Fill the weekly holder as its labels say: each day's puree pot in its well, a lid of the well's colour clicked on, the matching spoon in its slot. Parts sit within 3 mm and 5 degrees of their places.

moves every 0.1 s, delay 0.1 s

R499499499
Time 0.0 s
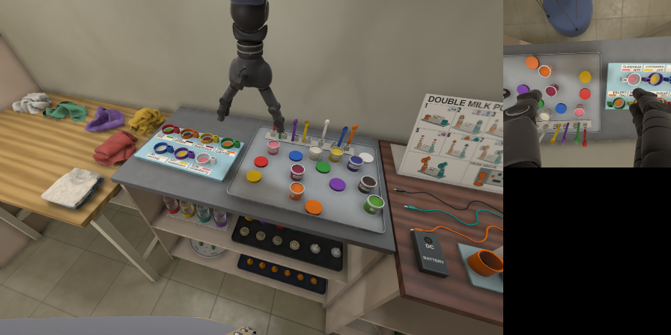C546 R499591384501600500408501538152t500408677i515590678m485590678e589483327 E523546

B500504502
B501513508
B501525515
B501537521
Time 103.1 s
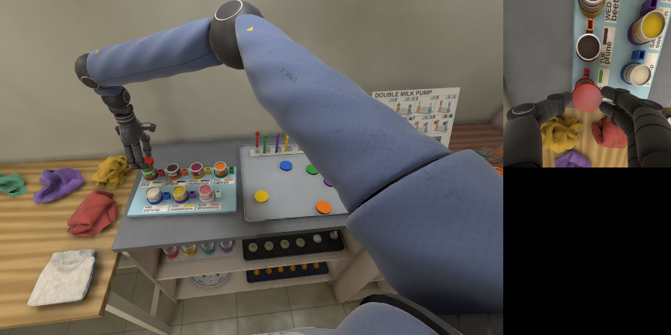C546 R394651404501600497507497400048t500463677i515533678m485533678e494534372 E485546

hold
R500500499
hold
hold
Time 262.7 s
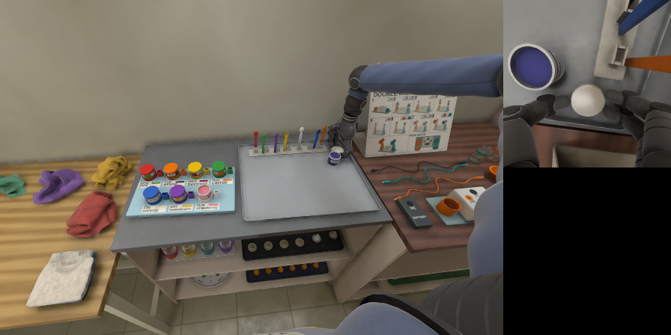C546 R602677447500600499479501598050t500463663i515536664m485536664e643546356 E485546

hold
R500499499
Rt500502499
hold
R499499499
Rt500502499i500499499m500498499
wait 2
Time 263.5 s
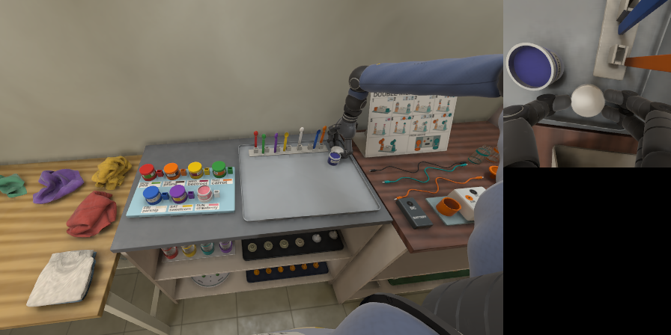C546 R602678447500600499479501598049t500463662i515535663m485535663e643546356 E485546

R499497498
R499495498t500503499i500498499m500499499
R499493499
R499492499m500498499e496497503
R500494499m500498499
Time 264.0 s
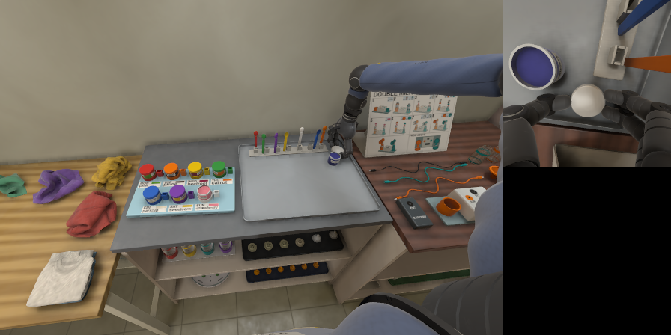C546 R602677447500600499479501598049t500464662i515535663m485535663e643546356 E485546

Rt500502499
hold
R499498498
R499496498
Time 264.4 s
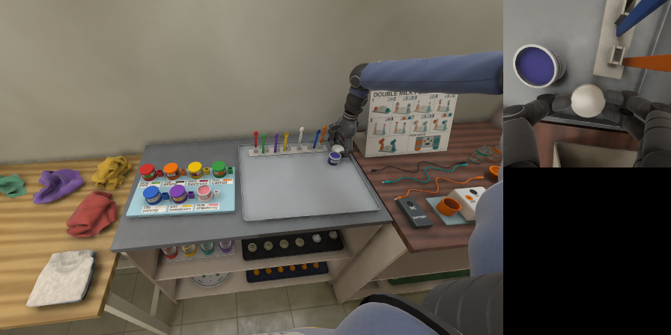C546 R602676447500600499479501598049t500464661i515535663m485535662e643545356 E485546

R499488499
R499479499
R499467498
R499457498e501483497
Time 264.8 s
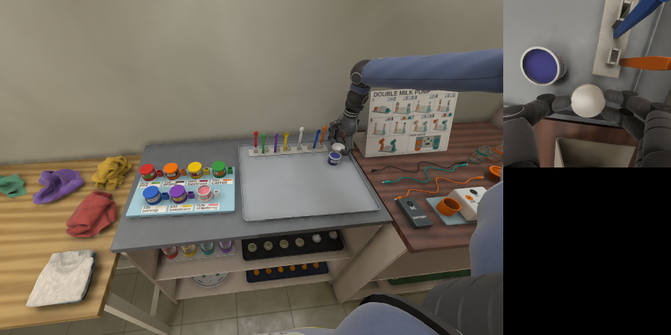C546 R602671447500600499479501598049t500464661i515535663m485535662e644543355 E485546

R499450499
R496447498500498499500
R484457492500491499500
R471468486499485500500
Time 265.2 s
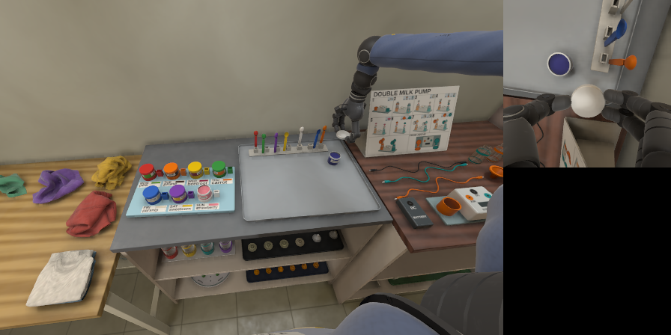C546 R602651447500600500478500598049t500464661i515535663m485535662e647535352 E485546

R461481482499482500500e492489505
R456489480499481500500e490491507
R454495478499481500500e489493508
R455497478500481500500
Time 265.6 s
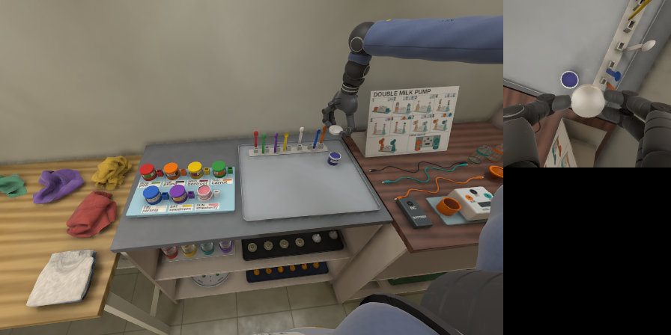C546 R587642440500600500454500589049t500464661i515535663m485535662e645529352 E485546

R456498479500481500500
R455498479500481501500
R456499479499482501500e485496511
R456499479499482500500e483494512
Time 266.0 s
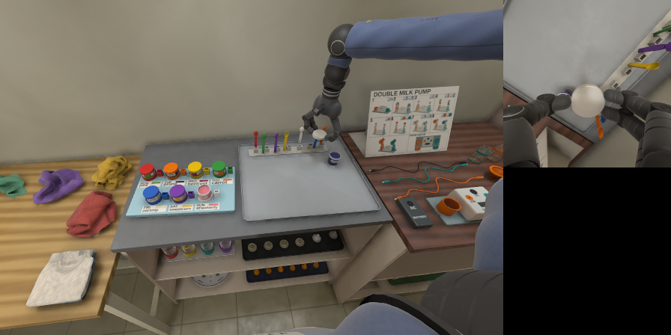C546 R568642431501600500431500572049t500464661i515535663m485535662e640527356 E485546

R455498479500482500500e481495513
R455498478500482501500e482496512
R456498478499481501500
R455498478499481501500
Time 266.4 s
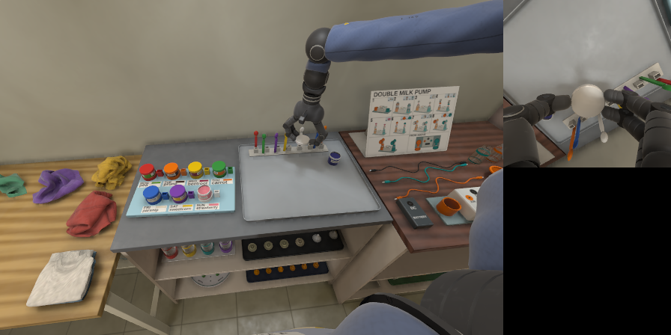C546 R549642422501600500414500551049t500464661i515535663m485535662e632524361 E485546

R456499479500482501500
R455499479500482501500e474496514
R456499478500481500500e470494515
R456498479500481500500e472495514
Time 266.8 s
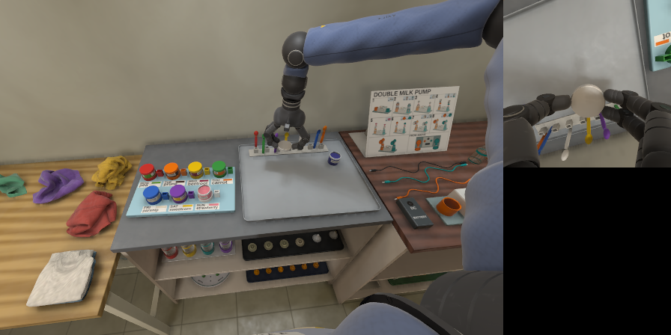C546 R530642413500600500403500524049t500464661i515535663m485535662e621522367 E485546

R455498478500482501500e470498514
R455499478499482501500e468498514
R455499478499481501500e468497513
R455498479500481501500
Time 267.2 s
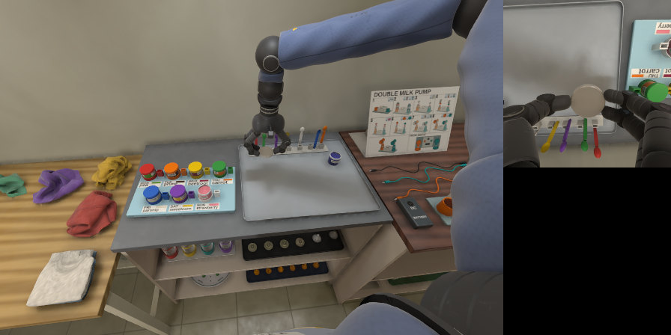C546 R512642404500600500400500496049t500464661i515535663m485535662e608519373 E485546

R455498478500482500500
R456499478500482500500
R456499479500481501500e463496509
R455498478500481501500
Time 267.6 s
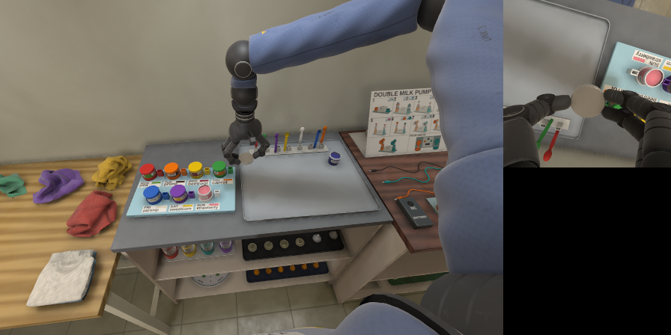C546 R493642395500600500405500469049t500464661i515535663m485535662e592518379 E485546

R455498478500481500500
R455500478500481500500
R457504479499482501500e460502506
R459509480499482501500e461504505
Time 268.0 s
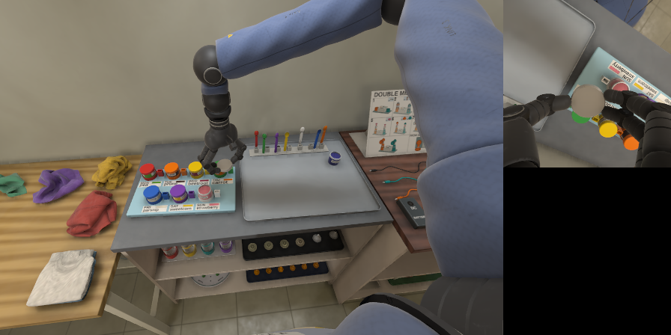C546 R474642386501600500418500443049t500464661i515535663m485535662e573515382 E485546

R464516483500483501500e463510505
R471521486500485501500
R481522490500488501500
R490521494501492500500
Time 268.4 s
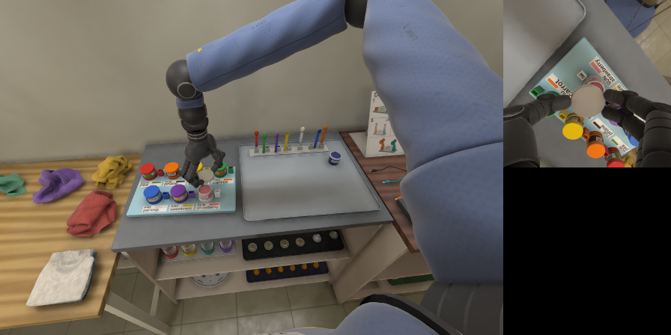C546 R458649379500600499435499424049t500464661i515535663m485535662e557518384 E485546

R496516497
R498509498500499501500
R499503498
hold
